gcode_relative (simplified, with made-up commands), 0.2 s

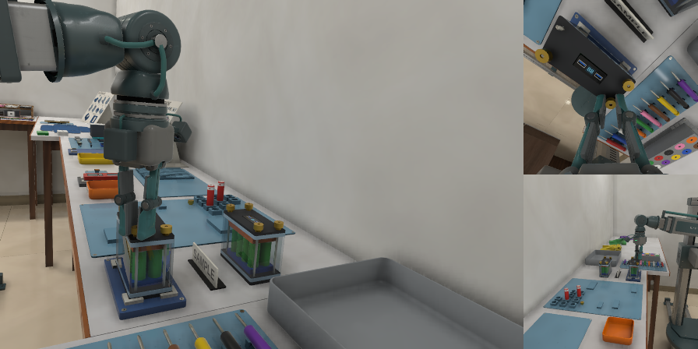R 161 -476 916, -1 0 -100, -74 -67 0, 15. Base. Camera -307 -379 1086, 84 -50 -19, -50 -86 9

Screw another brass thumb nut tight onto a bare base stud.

G91 G1 X-0.8 Y-0.3 Z-0.2 A-0.1 B0.0 C-3.0 S9.7
